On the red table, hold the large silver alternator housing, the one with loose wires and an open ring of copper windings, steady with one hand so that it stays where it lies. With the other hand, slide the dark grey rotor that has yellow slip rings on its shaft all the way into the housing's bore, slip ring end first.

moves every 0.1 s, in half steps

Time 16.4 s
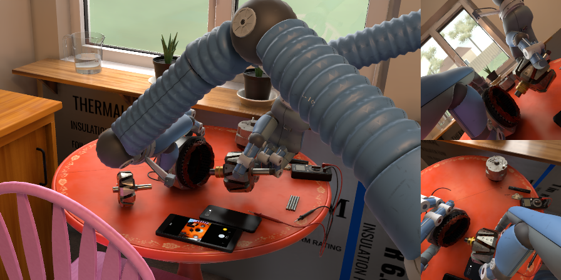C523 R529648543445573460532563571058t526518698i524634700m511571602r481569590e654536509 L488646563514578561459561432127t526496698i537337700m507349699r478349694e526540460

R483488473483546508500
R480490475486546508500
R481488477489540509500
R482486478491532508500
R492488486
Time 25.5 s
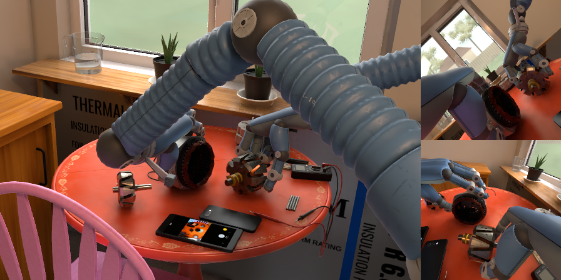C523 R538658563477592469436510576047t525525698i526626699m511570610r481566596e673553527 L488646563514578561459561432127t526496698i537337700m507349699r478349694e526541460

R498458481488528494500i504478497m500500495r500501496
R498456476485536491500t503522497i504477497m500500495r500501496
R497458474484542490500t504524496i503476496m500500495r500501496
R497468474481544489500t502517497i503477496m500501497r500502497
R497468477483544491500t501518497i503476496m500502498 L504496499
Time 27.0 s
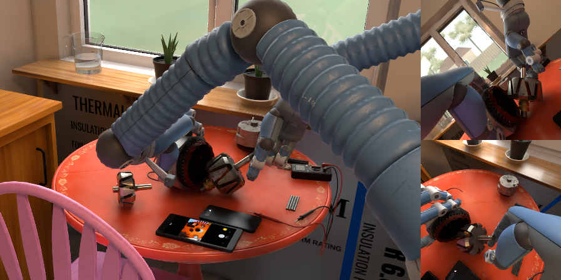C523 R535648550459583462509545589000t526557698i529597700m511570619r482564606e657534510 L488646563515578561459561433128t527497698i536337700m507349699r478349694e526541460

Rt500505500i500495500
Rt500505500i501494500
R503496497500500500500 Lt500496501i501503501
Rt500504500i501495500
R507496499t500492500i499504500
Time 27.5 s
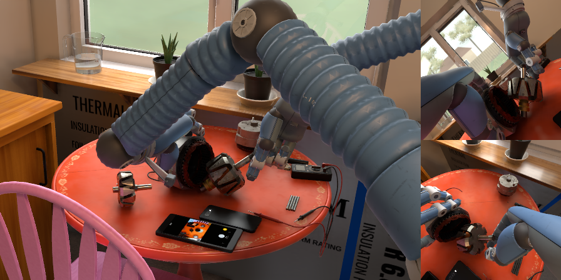C523 R535648550459583462509546588000t526563698i530590700m511570619r482565606e657534510 L488646563515578561459561432127t527497698i537337700m507349699r478349694e526541460

R518492501503500500500t500483500i498513500
R532488502507500499500t500478500i498519500
R545476505512498498500
R550466508517498496500t500493500
R541454516522496495500
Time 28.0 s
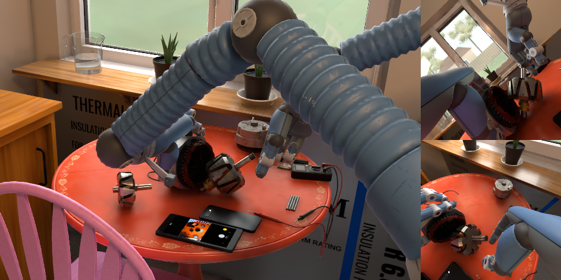C523 R540646551460585466509541591022t526541698i528609700m511570619r482565606e660527508 L488646563515578561459561432127t527497698i537337700m507349699r478349694e526541460

R528446519526496494500
R508440522531496493500e472468456
R491442517532496492500
R477450513528496493500
R473464504521496494500
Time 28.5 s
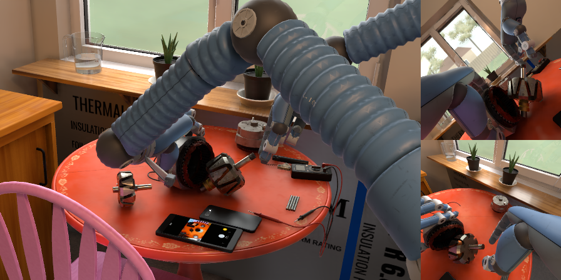C523 R542636556464592482507522597023t526540698i528609700m511570619r482565606e657517497 L488646563515578561459561432127t527496698i537337700m507349699r478349694e526541460

R478478502513498497500
hold
hold
hold
R503496497
hold
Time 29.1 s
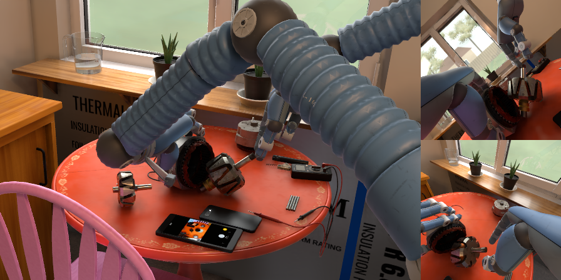C523 R539634557465593486507518598023t526540698i528609700m511570619r482565606e654517494 L488646563515578561459561432127t527497698i537337700m507349699r478349694e526541460

hold
R506498501
hold
hold
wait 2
R490504498t500506500i500493500
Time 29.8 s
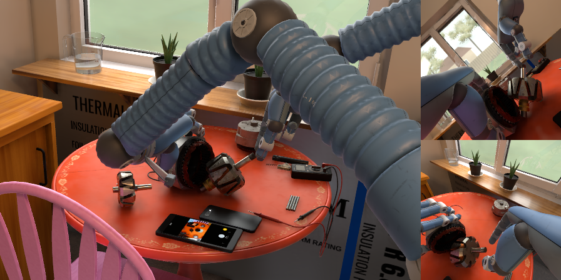C523 R540635557465593486507518598023t526540698i528609700m511570619r482565606e654516494 L488646563515578561459561432127t527497698i537337700m507349699r478349694e526541460

R479514496501500502500
R471522495t500505500i500493500
R471524495t500504500i501493500
R476518496t500504500i501493500
R485510497t500504500i501493500
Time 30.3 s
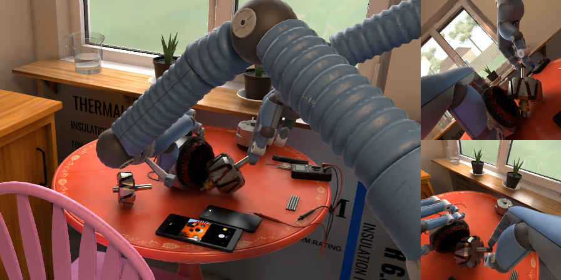C523 R535639557465593486507518598010t527548698i529598701m511570619r482565606e649521494 L488646563514578561459561432127t527497698i537337700m507349699r478349694e526541460

R492504499t500504500i501493500
Rt500504500i500499499
Rt500505500
R502498496t500505500
Rt499505500
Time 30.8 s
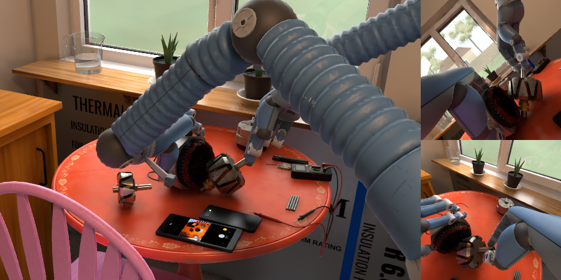C523 R533640557465592486507517598002t527555698i529596700m511570619r482565606e648522493 L488646563514578561459561432127t526497698i537337700m507349699r478349694e526541460

Rt499505500
Rt500504499i501495499
Rt501512496i502485496m500500496r500500496
Rt502521492i504476492m500499495r500500495
R510500502498494501500t502523491i504475491m500499495r500500495
R516502507498484504500t502525491i504475491m500500495r500500495
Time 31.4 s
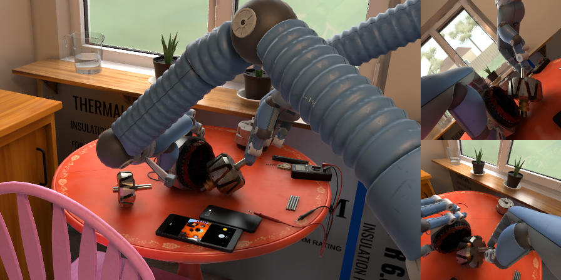C523 R533640557464592486507517598000t527558698i529594700m511570615r482565602e648522493 L488646563515578561459561432127t526497698i537337700m507349699r478349694e526541460

R527506517497474505500m500500495r500501495
R536510525495466507500m500500495r500501496
R538514531495462507500m500500495r500501496e581552601
R536514532495460509500t502525491m500500495r500501496
R534516537495460509500m500500495r500501496
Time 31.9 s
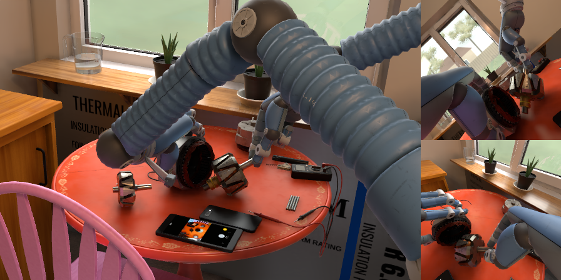C523 R538642560465591477486520597000t527558698i529593700m511570606r482566594e660525506 L488646563514578561459561432127t527497698i537337700m507349699r478349694e526541460

R530516537495458509500
R527518540493458508500m500501497r500502498
R523520541493458508500
R519522543495460509500t503525491m500502498r500502499
R515524544493462511500
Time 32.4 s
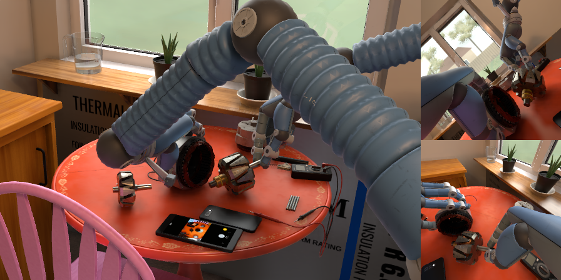C523 R542646566470588464459522588000t526558698i529593700m511571602r481569591e675542524 L488646563514578561459561432127t527497698i537337700m507349699r478349694e526541460

R513526541493464511500
R512528537493468511500
R511526527495476509500
R511520517496486508500
R508510507498494507500
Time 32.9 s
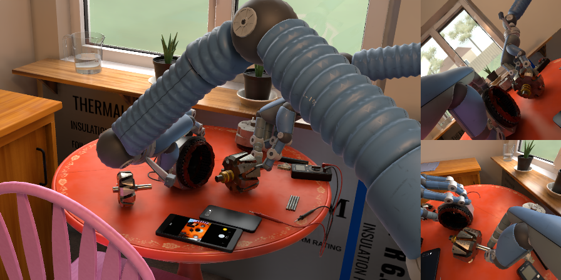C523 R544651572474585454440523577000t527559697i529593700m511572601r481569590e679562532 L488646563514578561459561432127t527497698i537337700m507349699r478349694e526541460

hold
hold
hold
hold
hold
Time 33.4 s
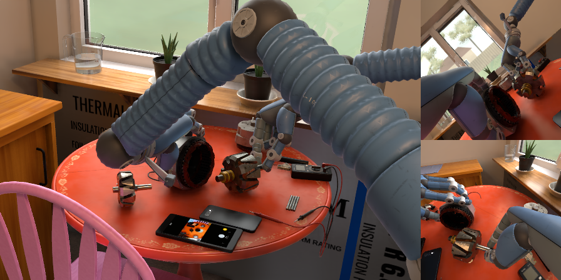C523 R543652572473584453439523576000t527558697i530593699m511572601r481569590e680564532 L488646562515578561459561432127t527496699i537337700m507349699r478349694e526541460

Rt502519494i503483494
Rt501506498i501494498
Rt500499500i500501500
Rt499498500i499502500
Rt498498500i499503500
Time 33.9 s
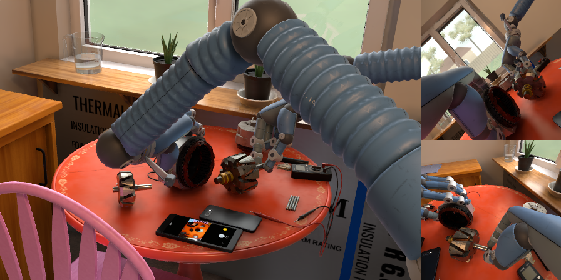C523 R544652573473584453439523576002t528555698i529595700m511572601r481569590e680564532 L488646562515578561459561432127t527496699i537337700m507349699r478349694e526541460

Rt499497500i499504500
Rt499487500i498513500m500497506r500497507
Rt500479500i498520500m500499506r500496510
Rt500475500i498524500m500499511r500496511
Rt500475500i499525500m500500507r500499508
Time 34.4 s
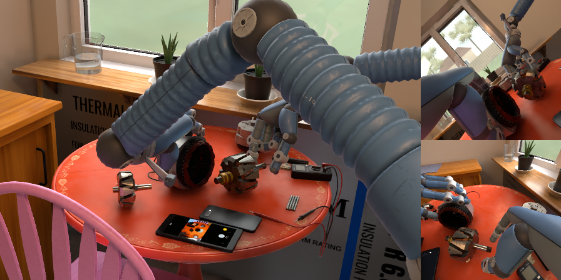C523 R544652573473584454440523576033t527534698i527616700m511570609r482565600e680564532 L488646563515578561459561432127t527496699i537337700m507349699r478349694e526541460

Rt500475500i500525500m499500509r500500505
Rt500482500i500517500m499500507r500500503
Rt500490500 Lt499497500
hold
hold
hold
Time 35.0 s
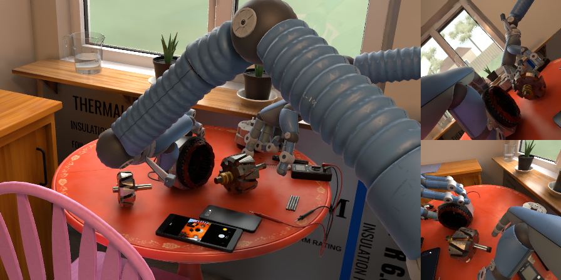C523 R544652573473584454440523576072t526508698i527641700m510570619r482565606e680564532 L488646562515578561459561432127t526497698i537337700m507349699r478349694e526541460

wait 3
Rr500500501
hold
R501498494503500500500
R498500491506500501500
R496500488506502501500
R496500488507502502500
R496500488508502501500
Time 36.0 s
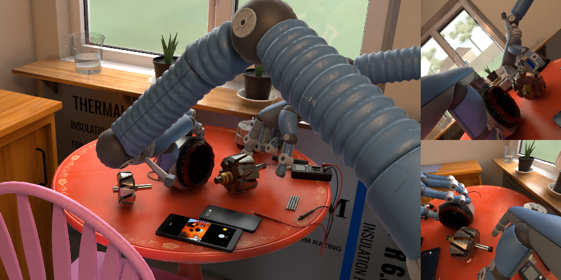C523 R543653572472585456440520577072t526508698i527642700m510570619r482565607e680562532 L488646562515578561459561433127t526497698i537337700m507350699r478349694e526541460

R496502488508502501500
R496500488508502501500e485504497
R496502488507502499500
R496502488508502501500
R494502487508502501500
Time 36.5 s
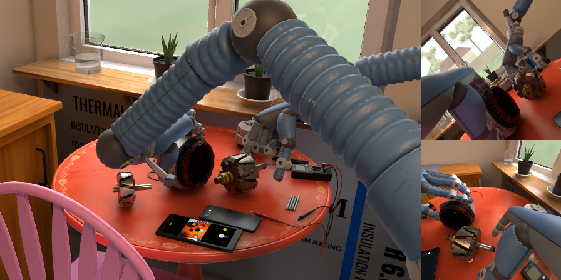C523 R542654570472587461441516579072t526508698i527642700m510570619r482565607e680558531 L488646562515578561459561433127t526497698i537338700m507350699r478349694e526541460

R494500487508502501500 Lt501496500
R496502488507502499500
R494502487507502499500
R496502488508502501500
R494500487
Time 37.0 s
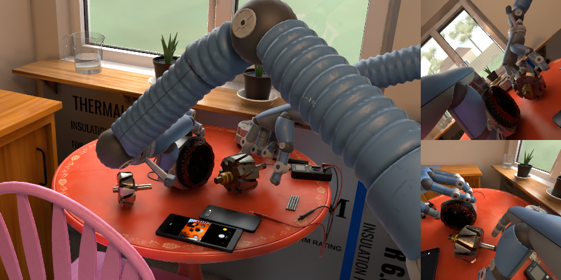C523 R540655569471589466442512581072t526508698i527642700m510570619r482565607e677554529 L488646562515578561459561433127t526497698i537338700m507350699r478349694e526541460

R496502488508502501500
hold
hold
hold
R503496497
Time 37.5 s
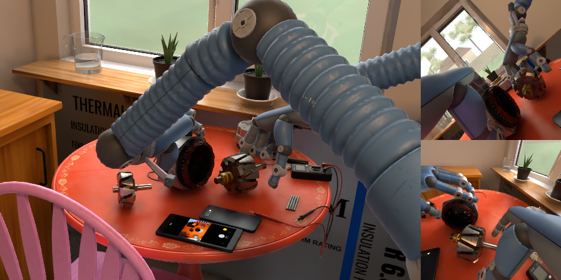C523 R539656568470590469443509582072t526508698i527642700m510570619r482565607e675550527 L488646562515578561459561433127t526497698i537338700m507350699r478349694e526541460

hold
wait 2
R494498492
R485500484
R476502476500498500500
R469504471502498499500
